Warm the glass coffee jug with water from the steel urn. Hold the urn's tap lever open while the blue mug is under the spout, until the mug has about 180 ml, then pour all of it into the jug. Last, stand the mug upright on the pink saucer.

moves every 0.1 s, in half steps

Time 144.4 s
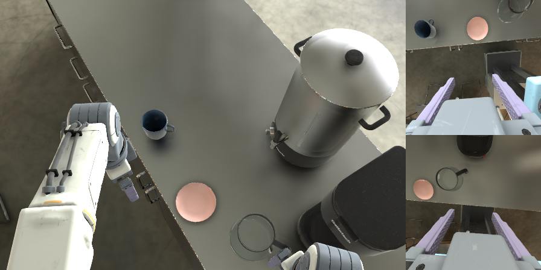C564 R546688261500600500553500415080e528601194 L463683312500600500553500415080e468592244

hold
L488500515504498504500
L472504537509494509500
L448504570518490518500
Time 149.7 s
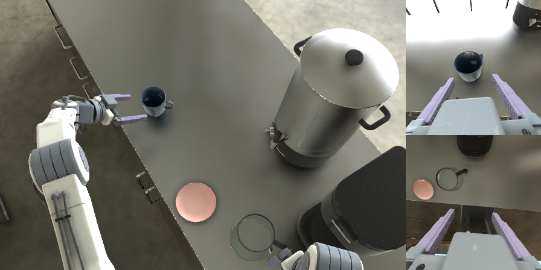C564 R546688261500600500553500415080e528601194 L454744393559565549564500423080e438657309

hold
hold
hold
hold
L507514505
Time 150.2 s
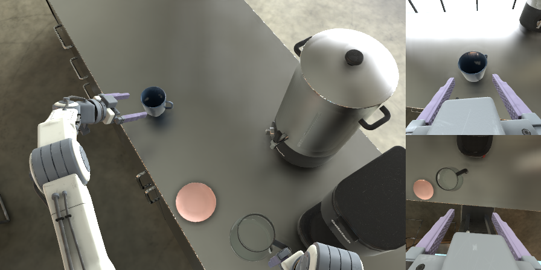C564 R546688261500600500553500415080e528601194 L454745395557564551567500426080e439657309

L517530514
L528550523
L535562532
L540566537
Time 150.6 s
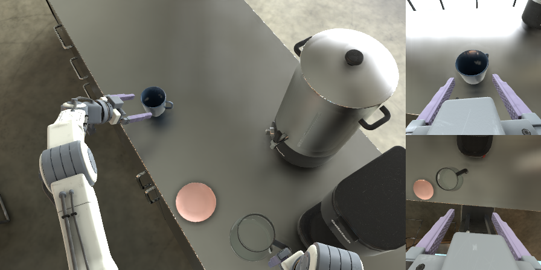C564 R546688261500600500553500415080e528601194 L457751398557564551567500425080e441665311

L544564539
L544556539
L540550537
L533538530
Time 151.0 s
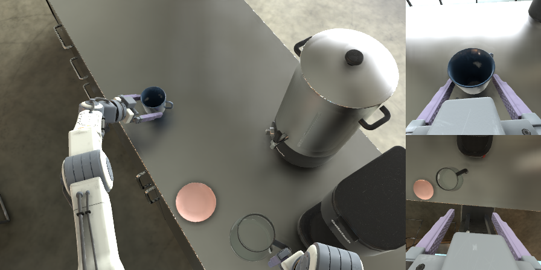C564 R546688261500600500553500415080e528601194 L465762405557564551567500425080e446680313

L524528521
L513514512
hold
hold
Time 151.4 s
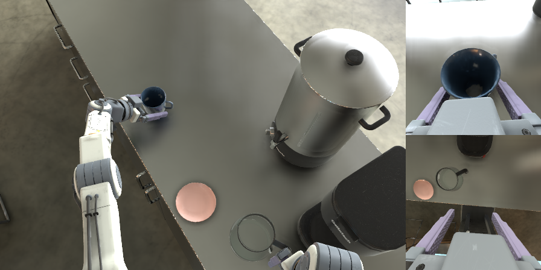C564 R546688261500600500553500415080e528601194 L468765407557564551567500425080e448689313

hold
L500500500500500500460
L500500500500500500460
L500500500500500500490
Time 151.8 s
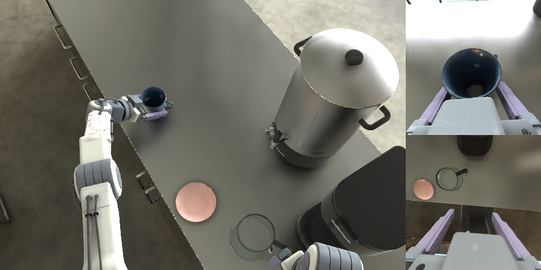C564 R546688261500600500553500415080e528601194 L468765407557564551567500425075e448689313

L500500500500500500490
L500500500500500500490
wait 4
L500488500
L502474500
L506452497
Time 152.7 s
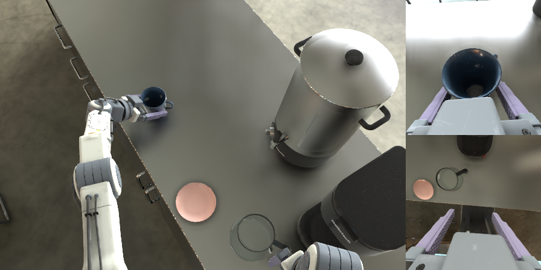C564 R546688261500600500553500415080e528601194 L468764407557564551567500425075e448687313

L515438490500502500500
L533440474500504500500
L551452458500508500500
L569472443500510500500
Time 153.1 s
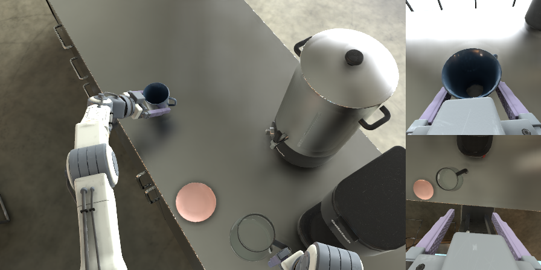C564 R546688261500600500553500415080e528601194 L472755404558564550565500424075e449670314

L580486435500512500500
L591496428500512500500
L597498423500514500500
L602500419500514500500
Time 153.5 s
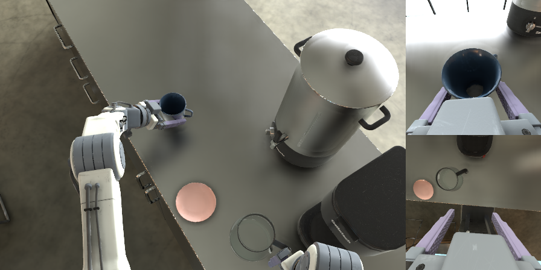C564 R546688261500600500553500415080e528601194 L487753392561564546560501420075e456658314

L604500415498514498500
L607500414498514498500
L609500412500514500500
L611500412500516500500
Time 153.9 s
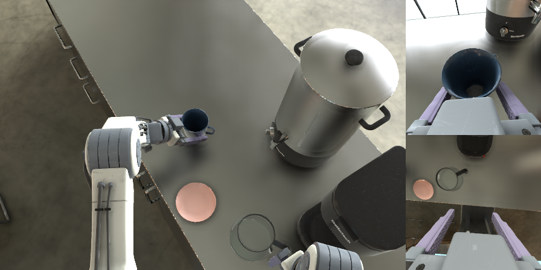C564 R546688261500600500553500415080e528601194 L505754378565564541554500416075e465650313

L611500410500516500500
L607500414500516500500
L604500415500514500500
L600500419500514498500
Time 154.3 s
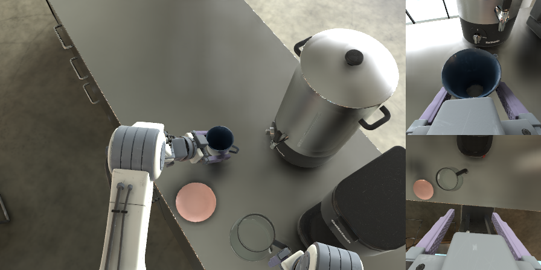C564 R546688261500600500553500415080e528601194 L523754363568565535546501411075e477645311

L595502424498512498500
L579508443500512498500
L561514463500510500500
L537514480
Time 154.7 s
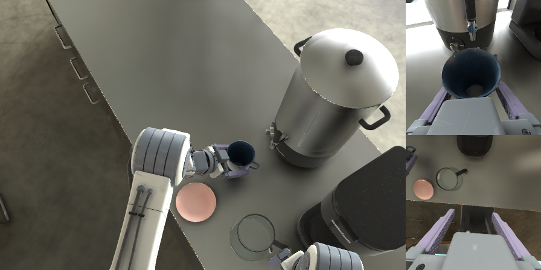C564 R546688261500600500553500415080e528601194 L537755352570564531540500408075e487645309

hold
hold
hold
hold
L510512503500502500500
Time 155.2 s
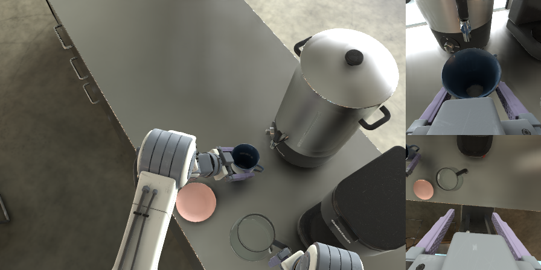C564 R546688261500600500553500415080e528601194 L540756351571564530539500408075e489646309

L519526506
L533536512500504500500
L542536519500504500500
L548526524500506500500
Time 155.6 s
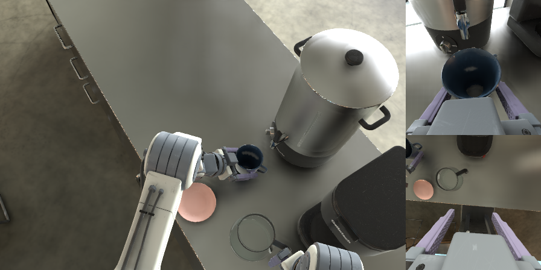C564 R546688261500600500553500415080e528601194 L544762353571564528537500407075e492652310

L551514526
L549504526
L547498526
L542502521500502498500
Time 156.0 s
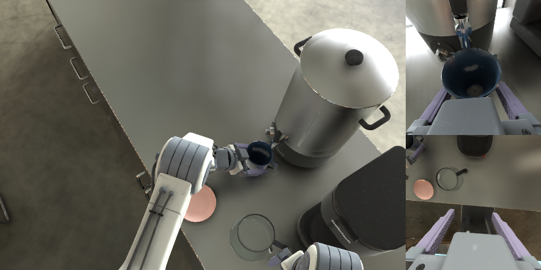C564 R546688261500600500553500415080e528601194 L553764358572565527535500406075e496656310

L534504518
L525508513
L515508510
L507504505
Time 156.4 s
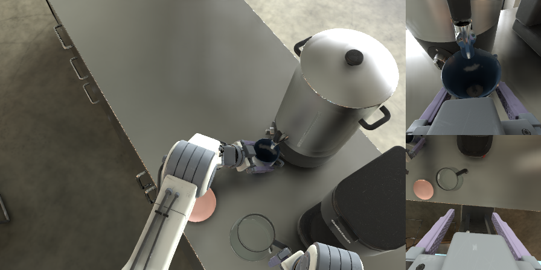C564 R546688261500600500553500415080e528601194 L558765360572564526534500406075e499660310

hold
hold
L502500500500500500510
hold
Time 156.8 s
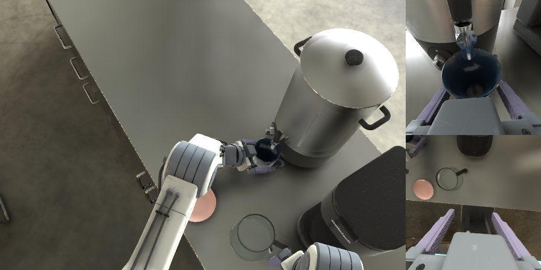C564 R546688261500600500553500415080e528601194 L558765361572564526534500406080e499660310

hold
hold
L496500498
L487490494
L475478491
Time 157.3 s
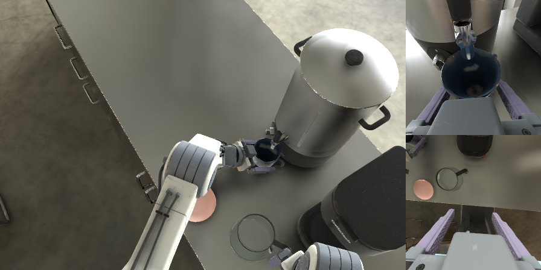C564 R546688261500600500553500415080e528601194 L558765360572564526534500406080e499660310

L457462487
L446448482
L434434478
L434420476500498502500
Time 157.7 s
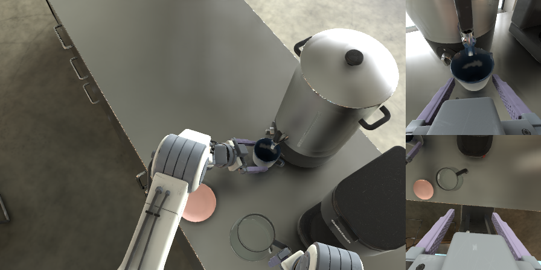C564 R546688261500600500553500415080e528601194 L550757358572564526534500406080e493651310

L457398487502490500500
L486376498502484500464
L517366506502478498500
L535370508500476496500
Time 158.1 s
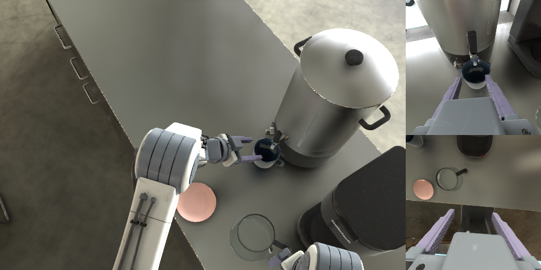C564 R546688261500600500553500415080e528601194 L545738357570564533542501409044e490633303

L551394512500478496500
L558424517501480494500
L560468523
L553504526
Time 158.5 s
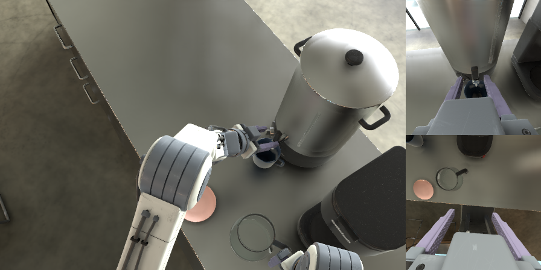C564 R546688261500600500553500415080e528601194 L554723359567562541552500415044e495624294

L542526523
L530526518
L517516510
L507508505500500500470
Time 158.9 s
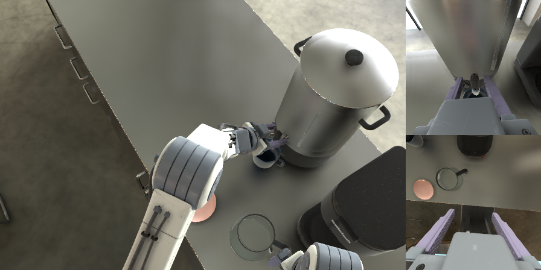C564 R546688261500600500553500415080e528601194 L560727362567562541553500415044e499629297

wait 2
L498500504
hold
L498500504500498500495
hold
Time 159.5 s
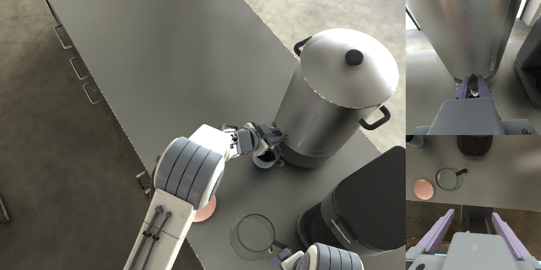C564 R546688261500600500553500415080e528601194 L561728362567561541553500415018e499629297

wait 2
L489502495
L480506486
L468514478
L461524473
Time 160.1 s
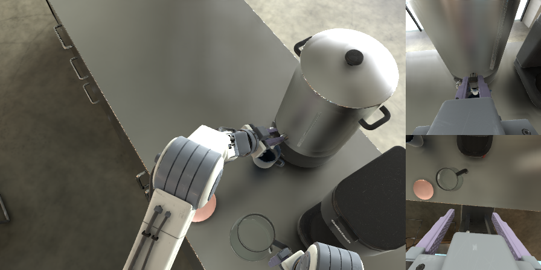C564 R546688261500600500553500415080e528601194 L559728361568560542553500415018e498629297

L465534476
L470538480
L480534486
L489522493
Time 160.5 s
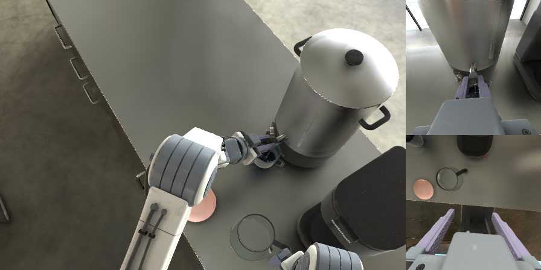C564 R546688261500600500553500415080e528601194 L554732358568560542553500415018e497629298

hold
hold
hold
hold
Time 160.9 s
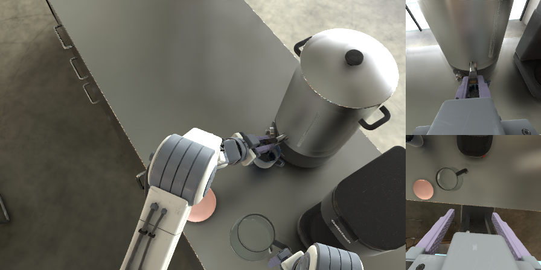C564 R546688261500600500553500415080e528601194 L554732358568560543553500415018e497630298

hold
hold
hold
hold
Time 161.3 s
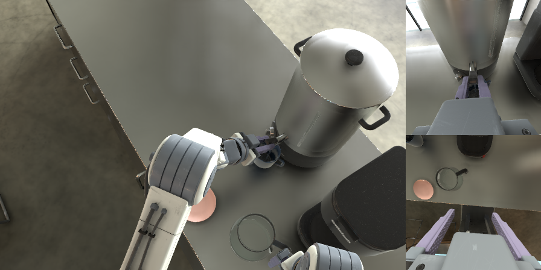C564 R546688261500600500553500415080e528601194 L554732358568560542553500415018e497630298

hold
hold
hold
hold
